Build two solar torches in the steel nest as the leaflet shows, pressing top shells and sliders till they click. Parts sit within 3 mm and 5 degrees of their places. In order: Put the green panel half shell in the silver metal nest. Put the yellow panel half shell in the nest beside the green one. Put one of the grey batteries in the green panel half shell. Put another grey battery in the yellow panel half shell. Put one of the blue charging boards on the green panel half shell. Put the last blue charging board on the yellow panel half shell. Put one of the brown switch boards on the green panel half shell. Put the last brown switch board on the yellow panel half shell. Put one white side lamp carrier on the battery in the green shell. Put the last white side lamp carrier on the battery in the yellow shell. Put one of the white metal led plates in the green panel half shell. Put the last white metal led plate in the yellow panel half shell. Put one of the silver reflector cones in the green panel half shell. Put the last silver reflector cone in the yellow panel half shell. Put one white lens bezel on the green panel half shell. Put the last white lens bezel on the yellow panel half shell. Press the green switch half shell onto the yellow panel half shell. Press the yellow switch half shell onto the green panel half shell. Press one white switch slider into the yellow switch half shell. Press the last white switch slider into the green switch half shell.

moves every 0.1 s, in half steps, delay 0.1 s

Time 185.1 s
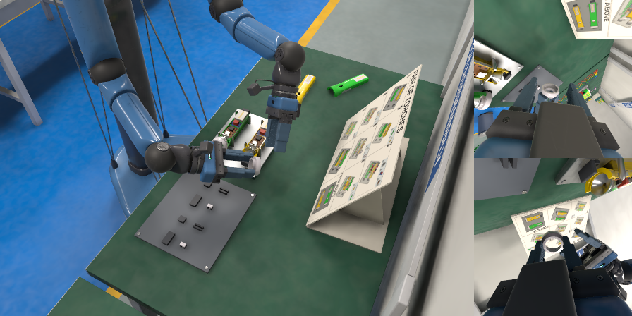C549 R505706426595529512492484598038e407675485 L518702433484576437528443423061e487660539

L469522472
L471522473
L472522475
L480516481
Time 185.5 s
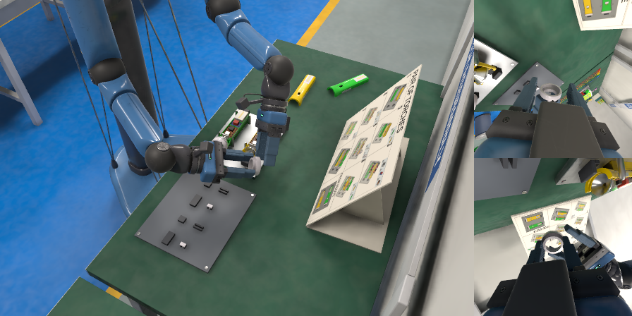C549 R505706426595529512492484598038e407675485 L511708427484576437528443423061e485658535

L491504491
hold
hold
hold
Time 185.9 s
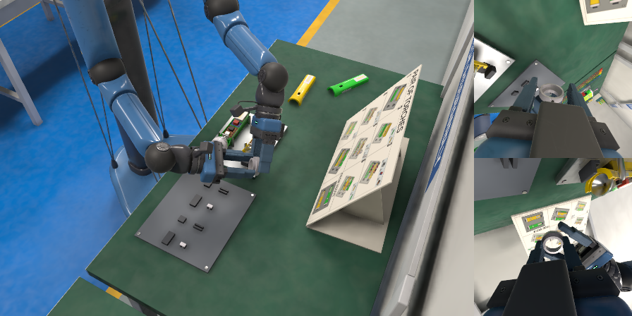C549 R505706426595529512492484598038e407675485 L509709425484576437528443423061e484658534

L500500500500500500482
hold
hold
hold
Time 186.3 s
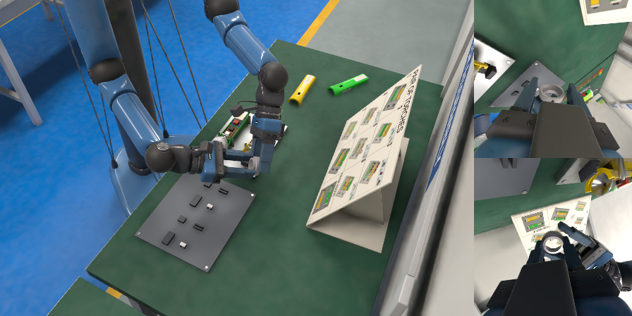C549 R505706426595529512492484598038e407675485 L509709425484576437528443423053e485658534

hold
hold
L500500500500500500494
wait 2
R500500500500500500512
hold
L499498502
hold
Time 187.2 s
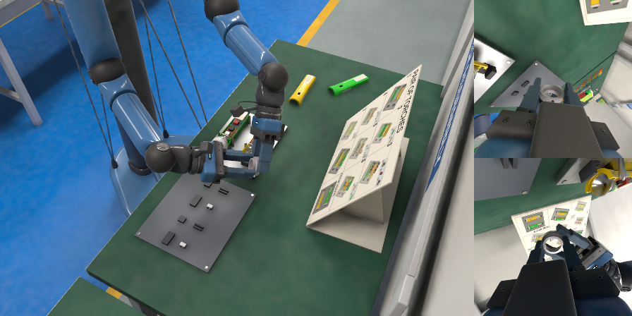C549 R505707426595529512492484598041e407675485 L509709425484576437528443423047e484658534

hold
hold
R487496498
R464490496497498501500
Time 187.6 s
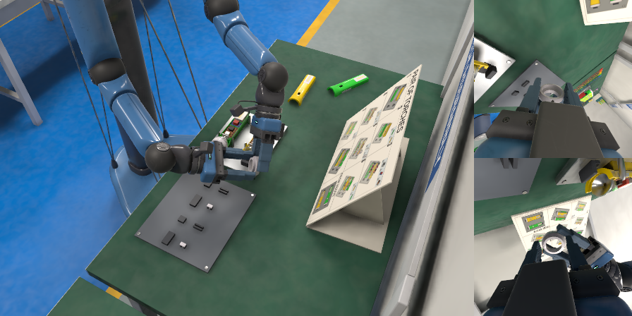C549 R505707426595530512492484598050e407675485 L509709425484576437528443423047e484658534

R449490491490490511500 L497500501502510496500
R448498483481478524500 L494500508503524490500
R452504479473470532500 L491502513503538486500
R458510477472466535500 L488504514503548481500
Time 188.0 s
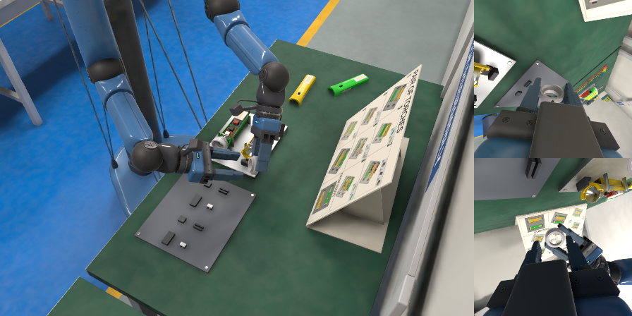C549 R494705423589542519483492598050e407675483 L508709427481578441515442420047e486657533

R459512475471466537500 L488504516503554479500
R459510475469466536500 L487504518504556478500
R458508477469466536500 L486504520504558478500
R456508476471466537500 L486502520504558478500
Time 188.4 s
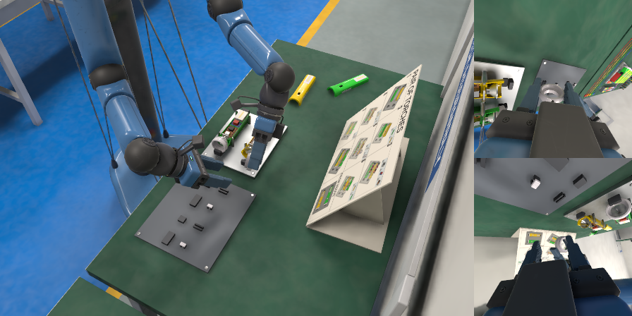C549 R486708419571566526461505592050e410673476 L506710430472583451478445420047e487654530

R455508474471466537500 L488504521504556478500
R456508472471466537500 L490504520506556478500
R456506472469468536500 L490504520504556478500
R457506470469468536500 L490502520504556478500
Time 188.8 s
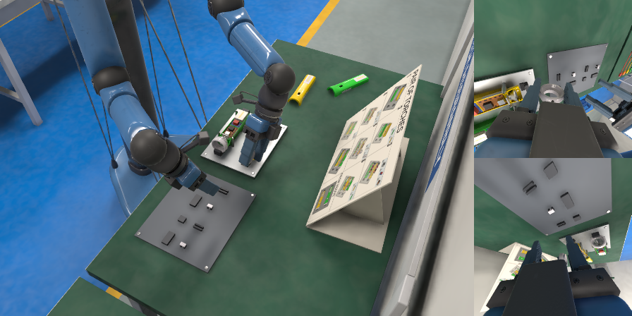C549 R476710413542588523437510577050e415671469 L503711434469589467437455437047e488650526

R457506470472468535500 L492504521505556476500
R458504473472468535500 L493502519505556476500
R463502475476472531500 L493504519504556478500
R472500480482480523500 L493502519504558478500
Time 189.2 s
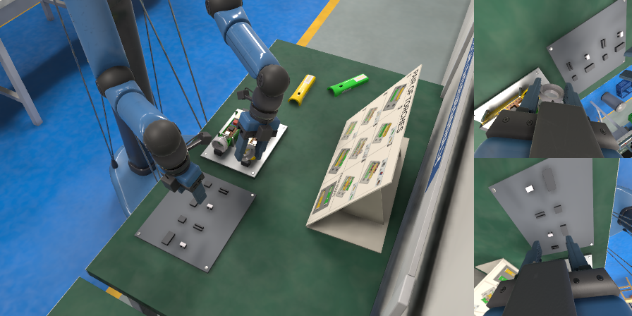C549 R466711406509599507416504554050e419670468 L501712439476596484407472475047e486648522

R484500488487488514500 L493502519504556478500
R494500495 L494502517504556478500
R498500499499498502500 L494504517504556478500
L494506517504554478500
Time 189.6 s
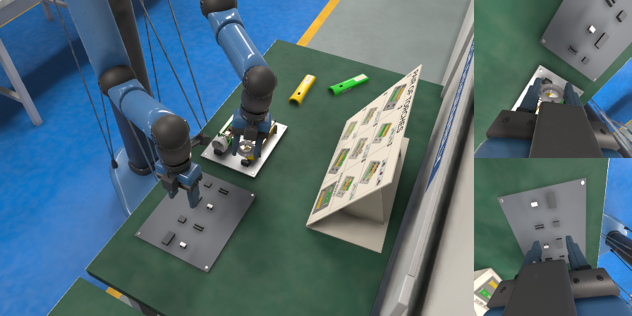C549 R463711403500600500412500547050e419670468 L500713442486599494402487512047e483648521

L497512514504546482500
L497522510503532488500
L497522505501516494500
L499510502499506497500
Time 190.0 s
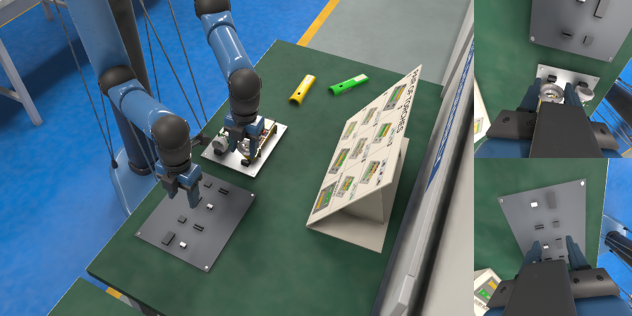C549 R462711403500600500412500547050e419670468 L499717446499600500411500546047e478650523

hold
hold
hold
L504508506
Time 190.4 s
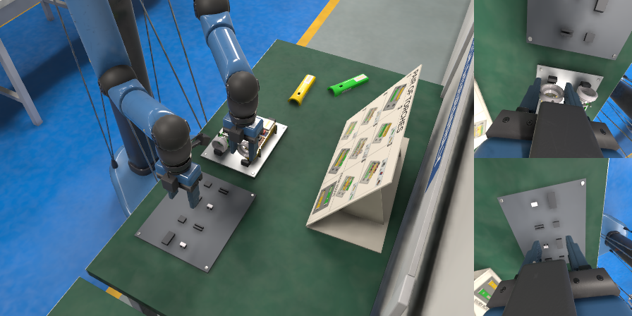C549 R463711403500600500412500547050e419670468 L499717446500600499412500547047e478651523

L505518512500498500500
L506520510
L504516506
L503512504
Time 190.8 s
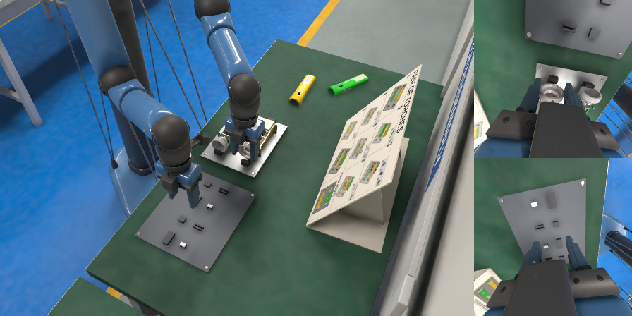C549 R463711403500600500412500547050e419670468 L500721447500600499411500546047e479652524

L501512503
L501508503
L503504504
L501506503
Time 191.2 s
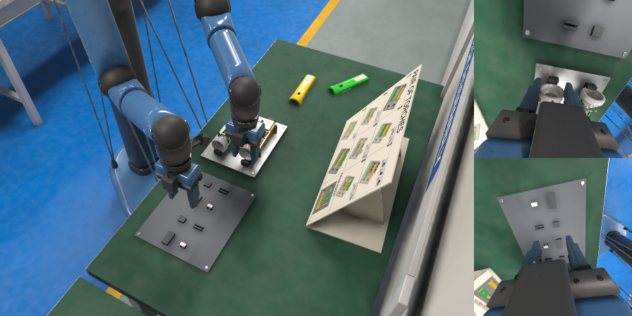C549 R463711403500600500412500547050e419670468 L501723448500600499411500546047e479652524

L499512502
L498514499
L499512497
L499506497
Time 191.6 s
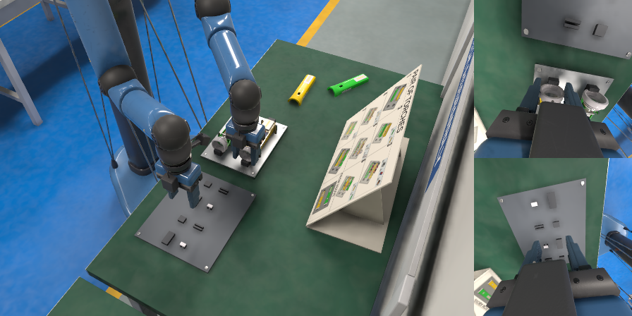C549 R463711403500600500412500547050e419670468 L501726448500600500411500546047e479652524

hold
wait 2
L500500500500500500510
hold
hold
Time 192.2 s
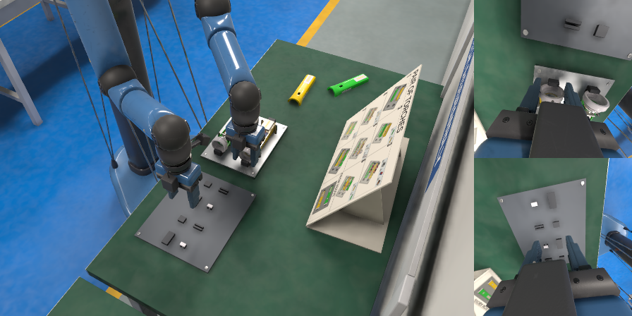C549 R463711403500600500412500547050e419670468 L501726448500600500411500546047e479651523

hold
hold
hold
L499484502
L501460503
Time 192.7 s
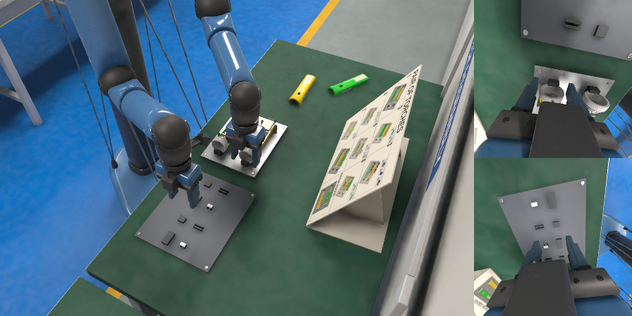C549 R463711403500600500412500547050e419670468 L501726448500600500411500546057e479651523

L512450512500502500500
L531452533500506500500
L550468553502510501500
L563488567502512501500
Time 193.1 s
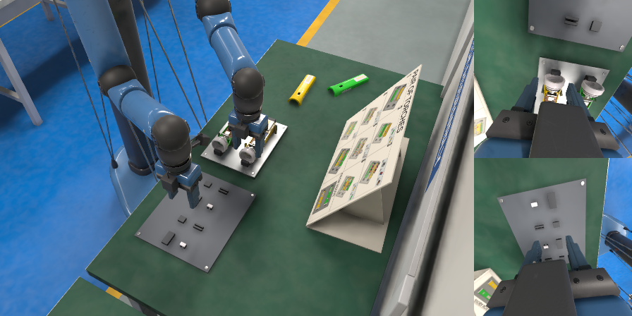C549 R462711403500600500412500547050e419670468 L505716452500600499413501549057e480656530

L571500573500512500500
L572502575500512500500
L570502575500514500500
L570502575501514498500
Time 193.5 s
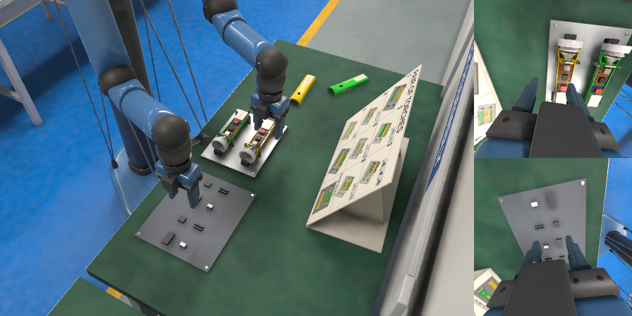C549 R463711403500600500412500547050e419670468 L521715469500600499418500557057e485662541

L570502575503512499500
L572502575502512501500
L573502574500514500500
L570502575501514498500
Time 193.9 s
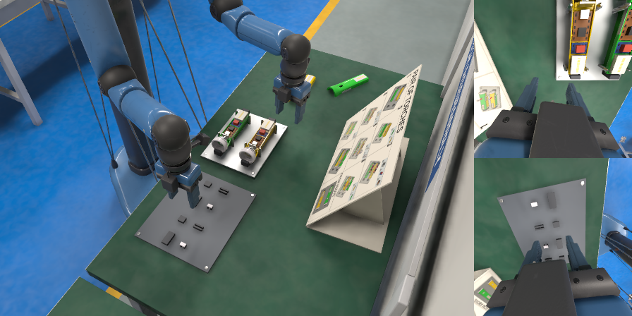C549 R462711403500600500412500547050e419670468 L537716485499600499424500565057e489664549

L570502575501512498500
L570502575500512500500
L570502575500514500500
L573500574501514498500
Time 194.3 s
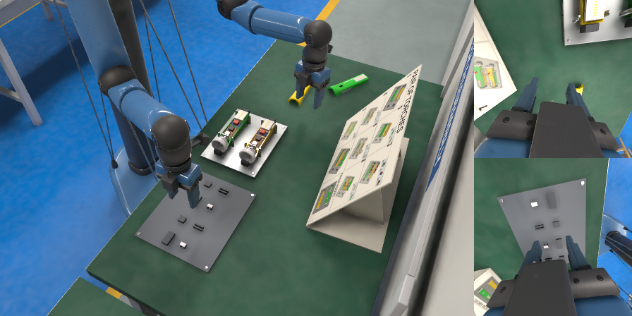C549 R463711403500600500412500547050e419670468 L553716502499600499432500573057e495665556

L573500574501512498500
L570502575501512498500
L570502575501514498500
L571502573500514500500
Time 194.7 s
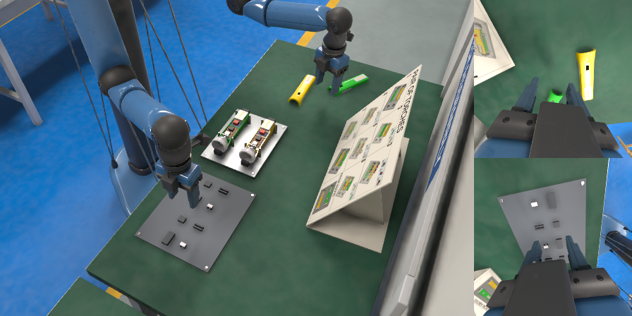C549 R463711403500600500412500547050e419670468 L569717518500600500439500580057e502663560

L571502573500512500500
L568504571501512498500
L554512558501510498500
L534526535
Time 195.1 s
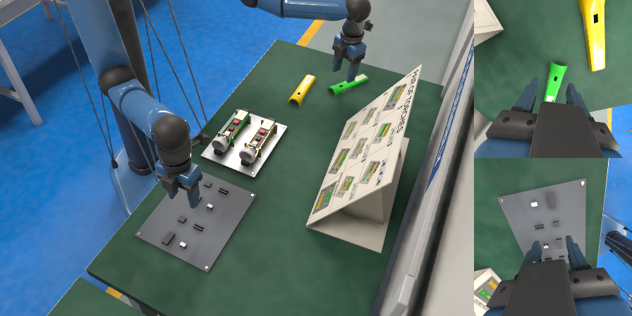C549 R463711403500600500412500547050e419670468 L583718532500600500447500585057e509660563

L514528516500502500500
hold
hold
hold
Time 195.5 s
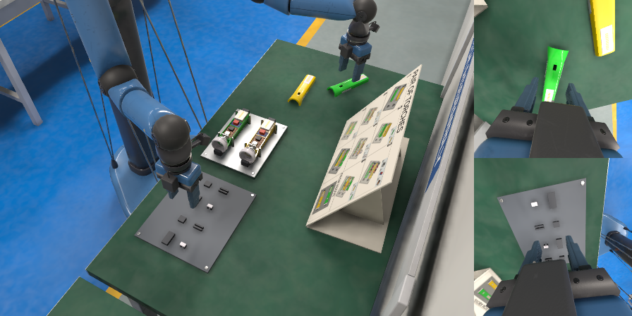C549 R463711403500600500412500547050e419670468 L588722537500600499449500586057e513657565

hold
L506522505500500500492
L512542508
L511540505
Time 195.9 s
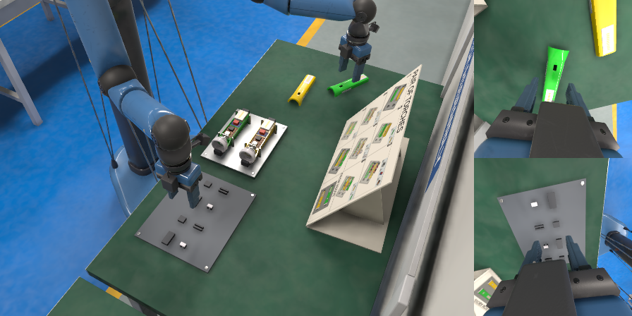C549 R462711403500600500412500547050e419670468 L589726538500600500449500586057e515656565

L506532501
L502530501
L499524502
L497512501
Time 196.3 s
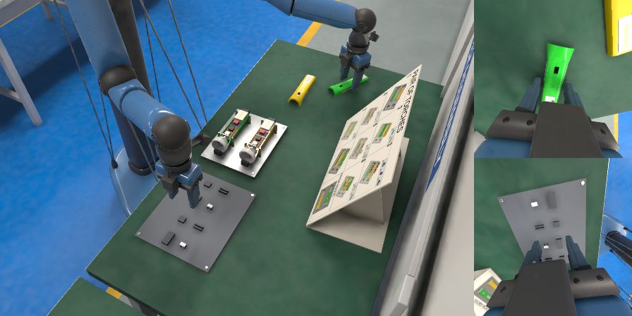C549 R463711403500600500412500547050e419670468 L590733538500600500449500586049e517654564

hold
L500500500
hold
L500500500500500500480
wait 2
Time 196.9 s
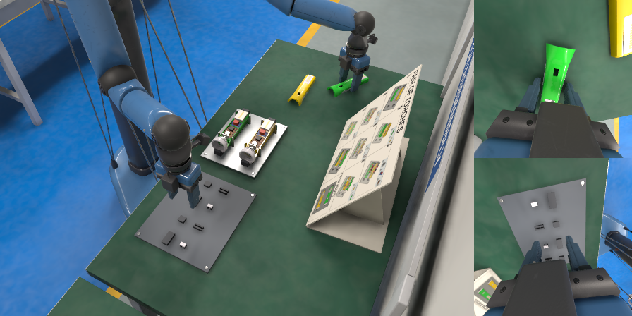C549 R463711403500600500412500547050e419670468 L590734539500600500449500586049e517654564

L500498500
hold
hold
L500496500
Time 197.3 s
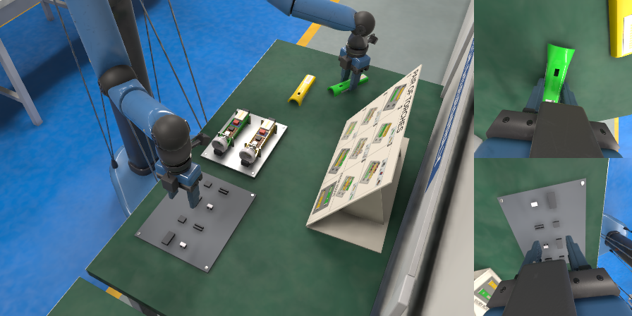C549 R463711403500600500412500547050e419670468 L590734539500600500449500586033e517654564

L500474500
L500450500500500500494
L500438500
L498434499
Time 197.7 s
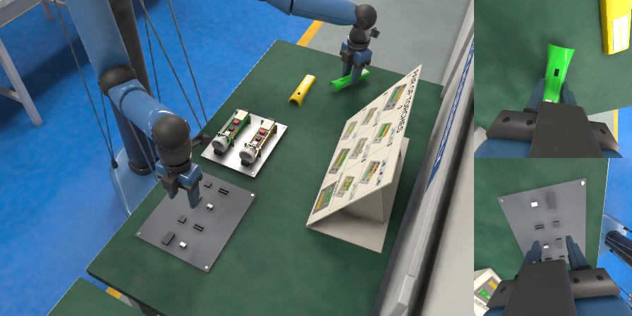C549 R463711403500600500412500547050e419670468 L590727538500600499449501586032e515656565

L492434494
L484436483500498500500
L464454460502492501500
L444478437502486501500
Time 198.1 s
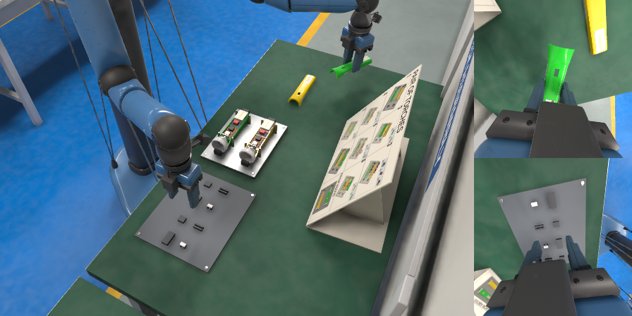C549 R463711404500600500412500547050e419670468 L587713536501600499448501585032e513658564

L430494424500484500500
L427500422499484502500
L427502422499484502500
L430504421500482500500
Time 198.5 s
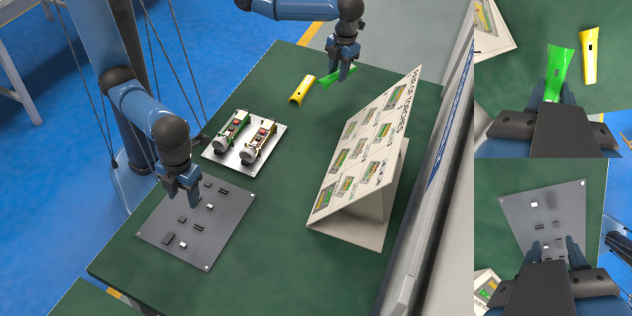C549 R462711403500600500412500547050e419670468 L570711517500600500436500577032e502662558

L430504421500482500500
L427504422499484502500
L427502422497484501500
L427502422498484499500
